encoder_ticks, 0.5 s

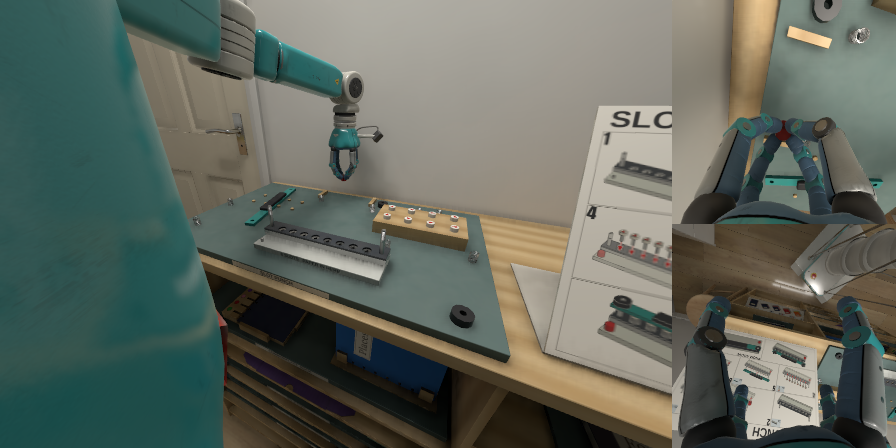R joints 127 60 -104 112 -54 76 155, 384 -168 317, 0 0 -100, 0 100 0, 126, tips 0 -73 123, 72 0 123, 0 72 123, -72 0 123. L joints 63 70 -70 52 -84 79 -96, 514 584 88, 0 0 -100, -1 -100 0, 10, tips 0 11 122, 12 0 122, 0 -13 122, -12 0 122. Torso joints 485. Base. Head 55 28. Camera 129 75 267, 51 72 -47, 82 -57 0
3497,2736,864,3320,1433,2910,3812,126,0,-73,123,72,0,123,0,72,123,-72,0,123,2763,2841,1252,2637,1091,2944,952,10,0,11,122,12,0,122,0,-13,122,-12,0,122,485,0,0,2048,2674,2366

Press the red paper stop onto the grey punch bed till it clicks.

3497,2736,864,3320,1433,2910,3812,126,0,-73,123,72,0,123,0,72,123,-72,0,123,2712,3066,1277,3035,1117,2926,1094,0,0,3,118,1,0,116,0,-1,116,-2,0,116,485,0,0,2048,2672,2366
